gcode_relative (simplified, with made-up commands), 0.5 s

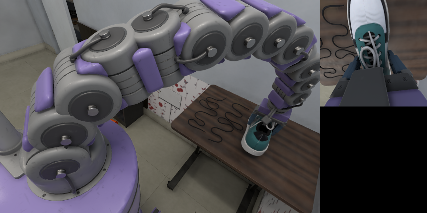R 593 -378 800, 13 0 -99, -1 -100 0, 81. Base. Camera -32 -273 1342, 61 37 -70, 56 -82 5

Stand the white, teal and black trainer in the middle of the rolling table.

G91 G1 X1.5 Y-1.2 Z-14.6 A0.0 B0.0 C0.0 S71.7
